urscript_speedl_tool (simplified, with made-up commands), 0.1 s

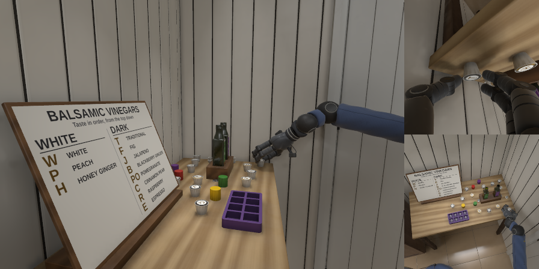R 280 273 1035, -52 67 53, -81 -19 -56, 39, tips 0 -31 176, 15 30 178, -15 30 178. Base. Camera 1145, 0 15 99, 100 0 0

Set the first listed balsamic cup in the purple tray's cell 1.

speedl(in_tool([0.000, 0.000, 0.000, 0.00, 0.00, 0.00]), a=5)
rq_move(200)
set_thumb([0.000, -0.007, 0.010])
set_index([0.000, 0.014, 0.011])
set_middle([0.000, 0.019, 0.000])
set_base([0.000, 0.000, 0.00])
